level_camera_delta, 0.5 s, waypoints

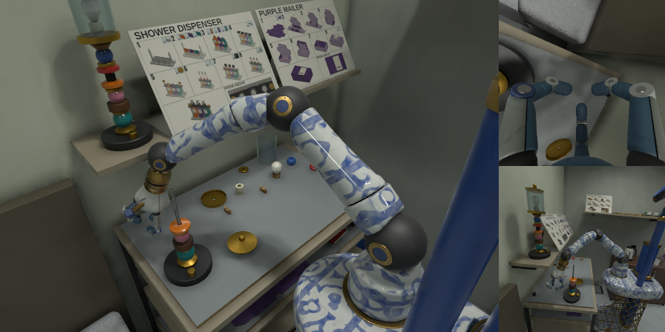R -329 618 677, -39 92 6, -53 -27 80, 33, tips 0 -25 133, 21 12 133, -21 12 133. Base. Camera 734, -3 54 84, 100 5 0

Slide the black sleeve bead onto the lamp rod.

R436557619490520544501t500500500i500500500m500500500 B500500500
